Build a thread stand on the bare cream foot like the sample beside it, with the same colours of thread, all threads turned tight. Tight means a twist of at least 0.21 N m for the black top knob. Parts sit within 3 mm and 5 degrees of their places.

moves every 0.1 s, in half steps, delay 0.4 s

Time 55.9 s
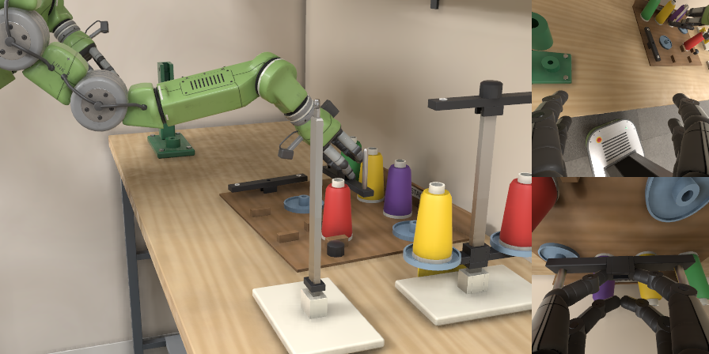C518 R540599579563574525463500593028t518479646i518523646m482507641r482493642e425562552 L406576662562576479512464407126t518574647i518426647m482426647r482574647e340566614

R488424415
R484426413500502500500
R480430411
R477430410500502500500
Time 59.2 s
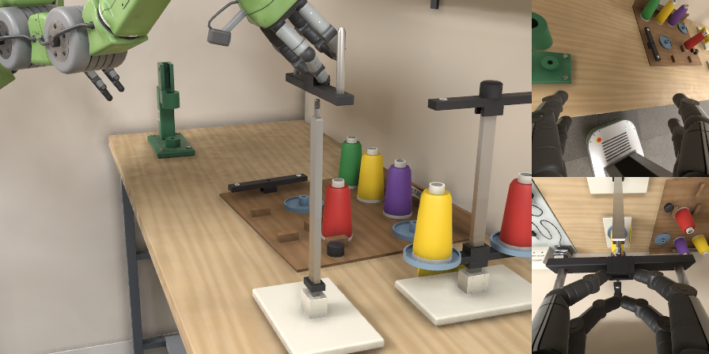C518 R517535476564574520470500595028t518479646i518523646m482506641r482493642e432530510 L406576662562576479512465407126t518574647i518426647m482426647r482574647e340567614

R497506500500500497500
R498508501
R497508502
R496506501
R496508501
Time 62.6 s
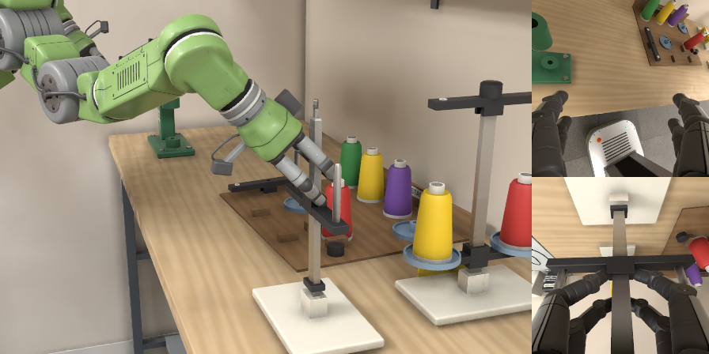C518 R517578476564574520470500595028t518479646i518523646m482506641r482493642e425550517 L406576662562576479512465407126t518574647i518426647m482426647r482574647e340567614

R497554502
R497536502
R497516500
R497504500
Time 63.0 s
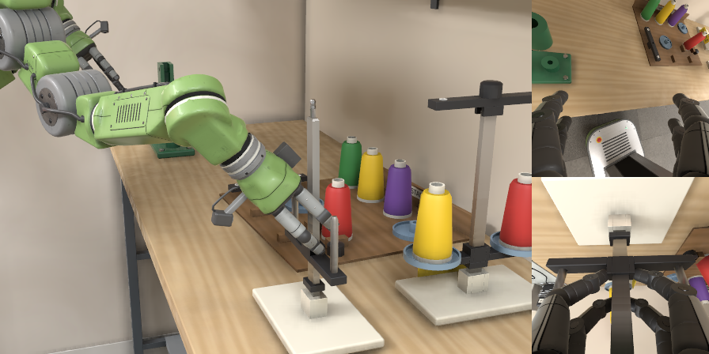C518 R516596476564574520470500595028t518479646i518523646m482506641r482493642e423556519 L406576662562576479512465407126t518574647i518426647m482426647r482574647e340567614

hold
hold
Rt500507498i500489497m500498499r500502499
Rt500501500i500499500m500499500r500501500
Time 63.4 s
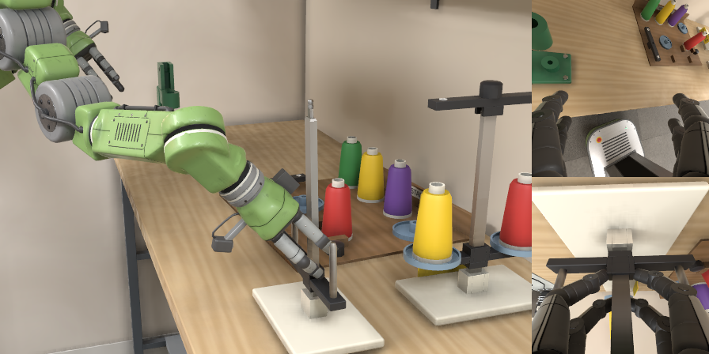C518 R516603476565573520471500596028t518479646i518523646m482506641r482493642e422558519 L406576662562576479512465407126t518574647i518426647m482426647r482574647e340567614

Rt500499500i500501500m500501500r500499500
Rt500499500i500502500m500502500r500498500
Rt500498500i500502500m500503500r500498500
Rt500498500i500502500m500503500r500497500
Rt500492500i500509500m500516503r500485503
R497494502i500511500m500518504r500483504
R490476500i500511500m500517504r500484504
R480456497t500499499i500503500m500510502r500490502
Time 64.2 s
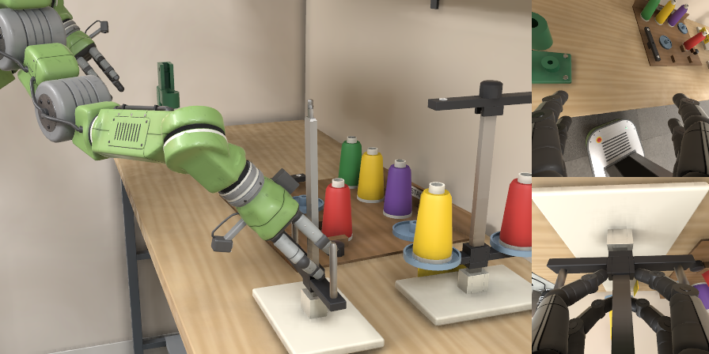C518 R516603476565573520471500596032t518477647i518525647m482508642r482491642e422558519 L406576662562576479512465407126t518574647i518426647m482426647r482574647e340567614

R471442494i500497500m500505501r500494501
R463438492501504502500i500494500m500503501
R444430491504518505500
R428424493505530511500
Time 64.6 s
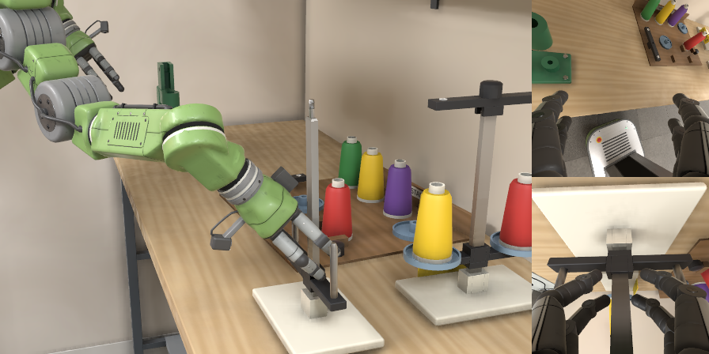C518 R515601476565573520471500596049t518470647i518534647m482524645r482476646e422558519 L406576662562576479512465407126t518574647i518426647m482426647r482574647e340567614

R417420498505536514500
R417422505503540515500
R428432523502544513500
R446444541501546512500
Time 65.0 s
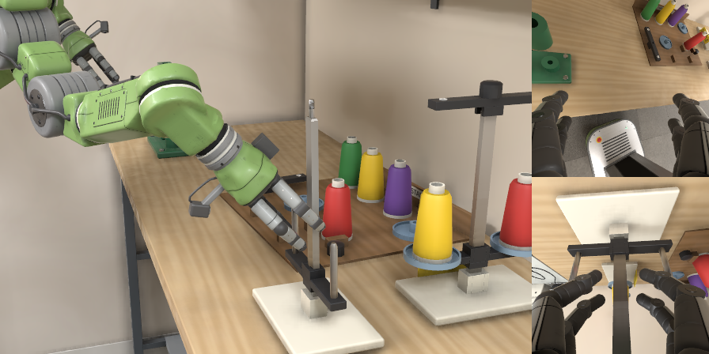C518 R507588474565574516477499597045t518470646i518531647m482529647r482471646e417556521 L406576662562576479512465407126t518574647i518426647m482426647r482574647e340567614

R488468563499538508500
R532492575498528504500
R568508574498512501500
R588516564499500498500
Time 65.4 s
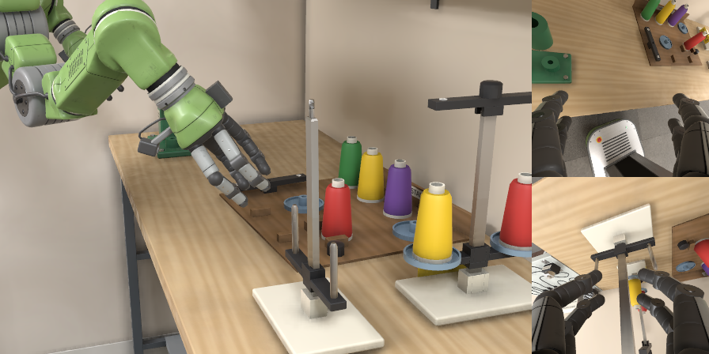C518 R491573474561580500506496600044t518470646i518530647m482530647r482471647e409554530 L406576662562576480512465407126t518574647i518426647m482426647r482574647e340567614

R595520560498490497500
R590524563498484497500
R577526573499480498500
R564528585499478498500
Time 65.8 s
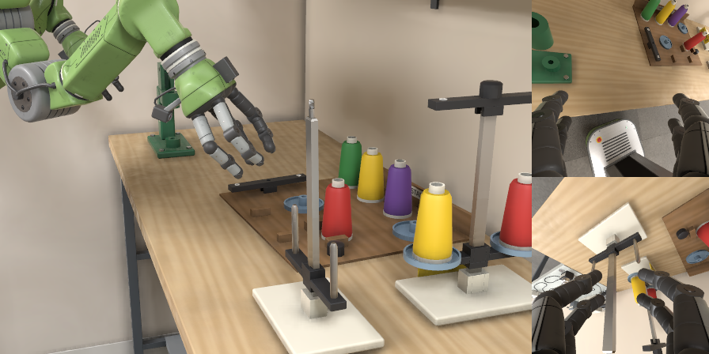C518 R495569488556582486527498596044t518470646i518530647m482530647r482471647e407555539 L406576662562576479512465407126t518574647i518426647m482426647r482574647e340567614

R547530597499478498500
R529532602500480497500
R513532607502480499500
R500532606500482500500
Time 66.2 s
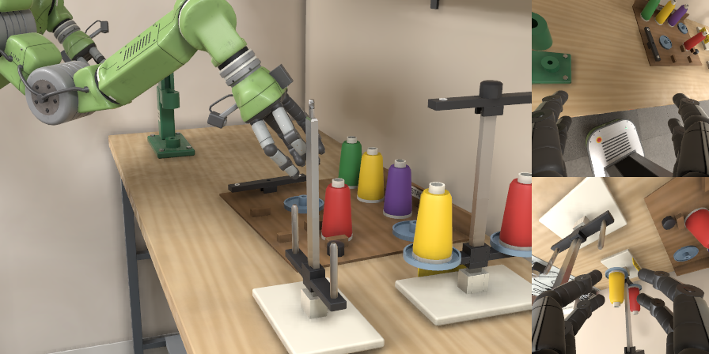C518 R514574502558581490518499598044t518470646i518530647m482530647r482471647e414555538 L406576662562576479512465407126t518574647i518426647m482426647r482574647e340567614

R491532607500484500500
R486534607500484500500
R483534606501484502500
R480532606501486502500
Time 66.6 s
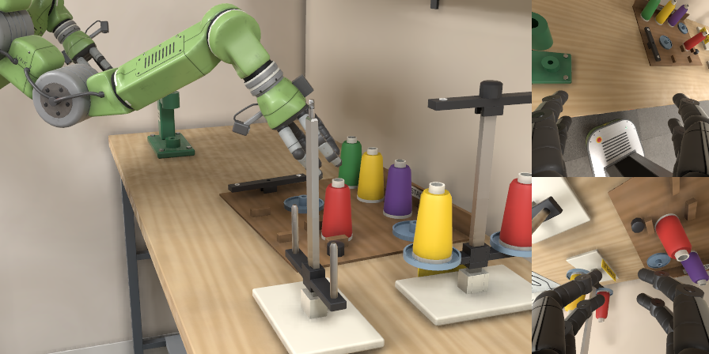C518 R522581523559581498503500600044t518470646i518530647m482530647r482471647e415558542 L406576662562576479512465407126t518574647i518426647m482426647r482574647e340567614

R477534605501486502500
R476536604500486500500
R476538604500486500500
R478540602501486502500
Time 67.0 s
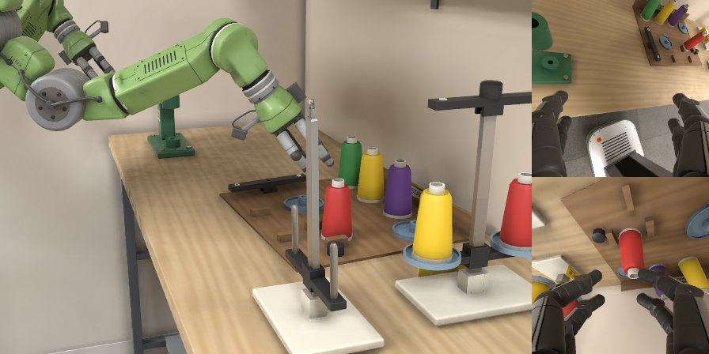C518 R519589546558581505492500600044t518470646i518530647m482530647r482471647e409560547 L406576662562576479512465407126t518574647i518426647m482426647r482574647e340567614

R481542600501488502500
R486546594500492500500
R494546571
R503538545503498500500
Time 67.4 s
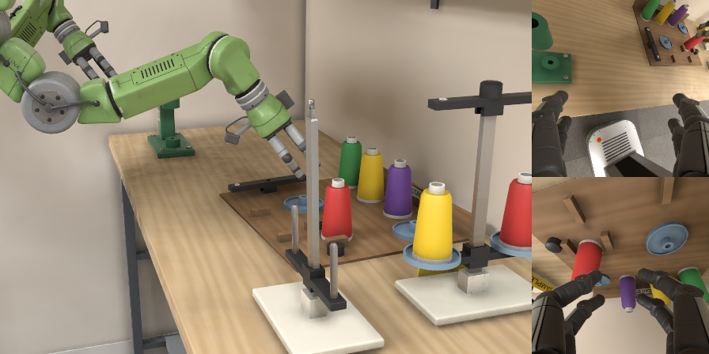C518 R515597569557581510482501598044t518470646i518530647m482530647r482471647e405562549 L406576662562576479512465407126t518574647i518426647m482426647r482574647e340567614

R505520521
hold
R499498498
hold
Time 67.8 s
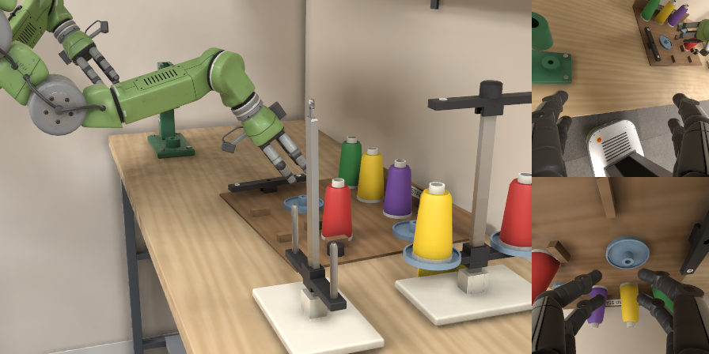C518 R512606588556582512477501597044t518470646i518530647m482530647r482471647e406563552 L406576662562576479512465407126t518574647i518426647m482426647r482574647e340567614

hold
hold
hold
R500500497
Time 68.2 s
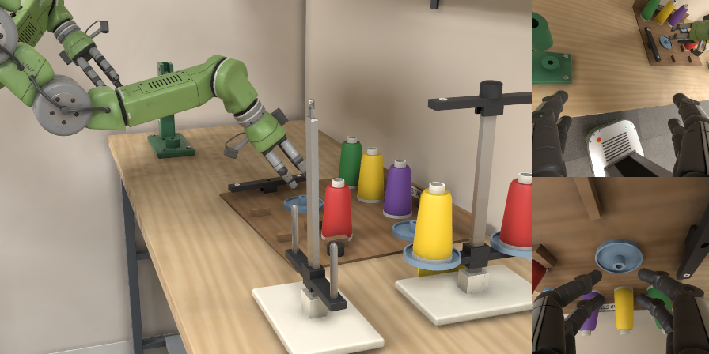C518 R513609591556582514476500597044t518470646i518530647m482530647r482471647e407564552 L406576662562576479512464407126t518574647i518426647m482426647r482574647e340567614

hold
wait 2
R508512501t500504501i500496500m500496500r500503500
R518526504t500503500i500494499m500494499r500506499
R524534505t500501500i500498500m500498500r500502500
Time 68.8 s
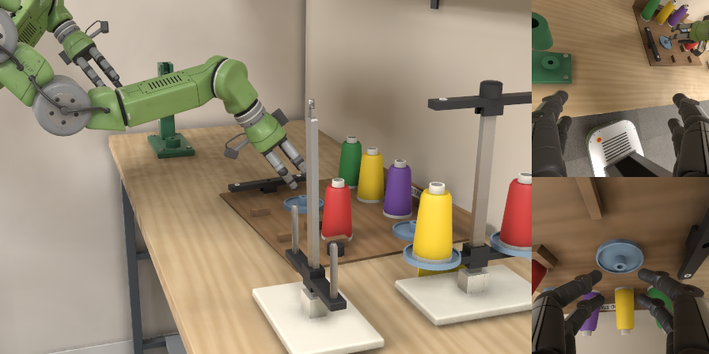C518 R513609591556582514476500597044t518470646i518530647m482530647r482471647e407564552 L406576662562576479512464407126t518574647i518426647m482426647r482574647e340567614

R524534505t500502499i500497499m500497499r500503499
R521532505t500508498i500491498m500490497r500509498
R517526503499500498500t500501500i500498500m500497500r500502500
R508512501t500505499i500492498m500493498r500508498
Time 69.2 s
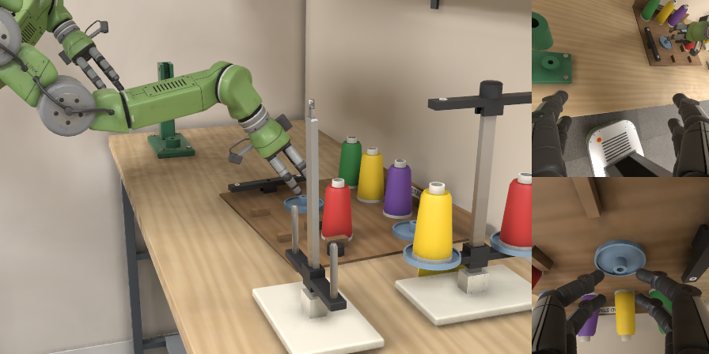C518 R516613591556582514476500597038t518473647i518526646m482526646r482474646e409564553 L406576662562576479512464407126t518574647i518426647m482426647r482574647e340567614

R500502500t500497502i500505502m500506502r500495502
Rt500498501
hold
Rt500503500i500498500m500498500r500502500
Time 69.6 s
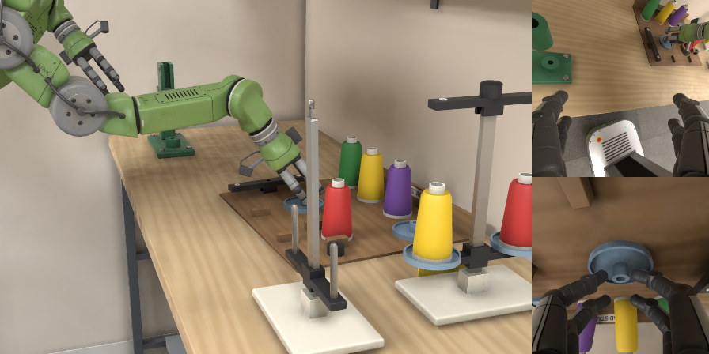C518 R520620592556582513476500597029t518477645i518522645m482520645r482479645e414565555 L406576662562576479512464407126t518574647i518426647m482426647r482574647e340567614

R498498501t500509500i500490500m500490500r500510500
Rt500512500i500487500m500488500r500513500
R498498501i500491500m500491500r500508500
Rt500504499i500494498m500495498r500505498
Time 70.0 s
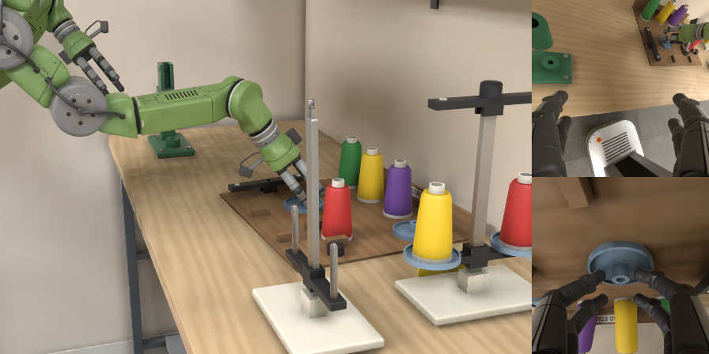C518 R520620592556582513476500597035t518475647i518525647m482525647r482475647e414565555 L406576662562576479512464407126t518574647i518426647m482426647r482574647e340567614

Rt500506497i500489495m500492496r500508496
R499496498t500509495i500484492m500489494r500512494
R499476498i500486494m500491496r500510496
R497452492t500512495i500485494m500493497r500507497
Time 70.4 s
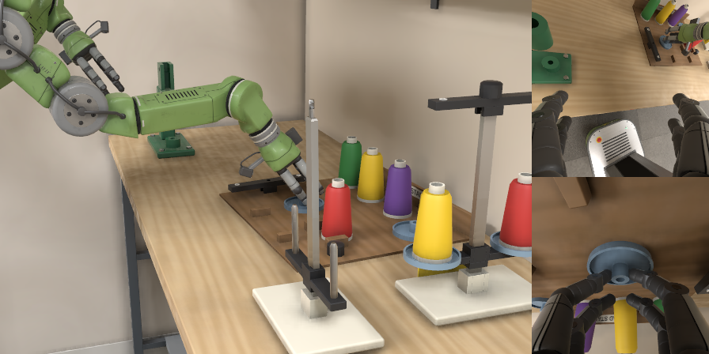C518 R520620592556582513476500597018t518484647i518518648m482514647r482486647e414565555 L406576662562576479512464407126t518574647i518426647m482426647r482574647e340567614

R495438476502502499500i500486495m500495499
R493434456501504502500
R493430436501506502500
R495428425501506502500e492492486
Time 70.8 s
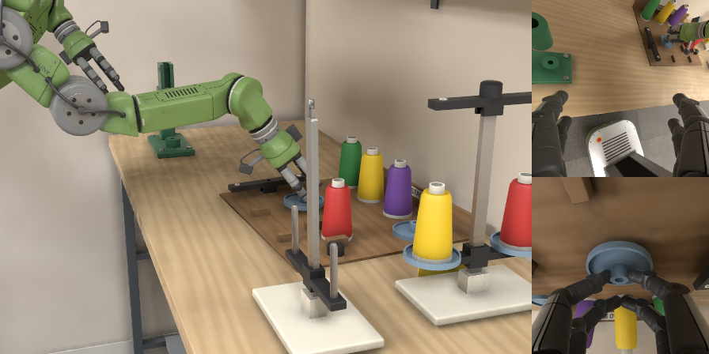C518 R521616592556582513476501597016t518483646i518515646m482507642r482494643e414564555 L406576662562576479512464407126t518574647i518426647m482426647r482574647e340567614

R495430417501508502500e497494485
R495430415501508504500
R493434411501508504500
R493438409501510502500
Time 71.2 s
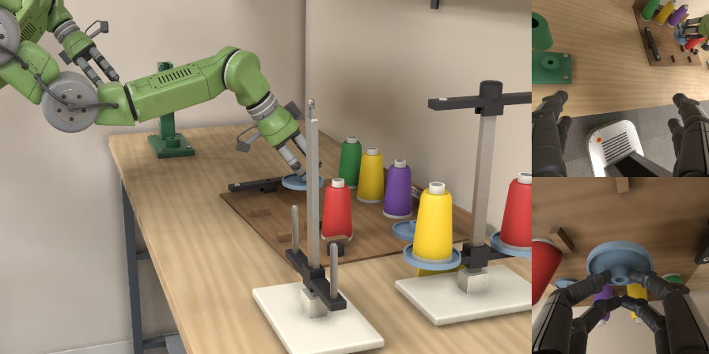C518 R519602582556582513479499598016t518484646i518516646m482506643r482494643e411562553 L406576662562576479512464407126t518574647i518426647m482426647r482574647e340566614

R495444405501510502500
R500446404501510502500
R503452402501512502500
R507458401503512500500
